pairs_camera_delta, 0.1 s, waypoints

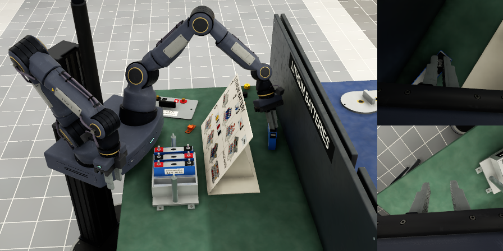R -230 173 1413, 3 80 60, 44 -55 71, 33. L 343 0 1838, 25 95 20, -87 31 -38, 8. Base. Camera 2071, -3 -80 -60

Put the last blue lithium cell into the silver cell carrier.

R: position x=+0 y=+0 z=+0 rotation rx=+0.0 ry=-0.2 rz=+0.1 | L: position x=-11 y=-2 z=+0 rotation rx=+0.1 ry=+3.3 rz=+2.4 grip=-7 | base forward=+1 left=+0 turn_left=+0.0
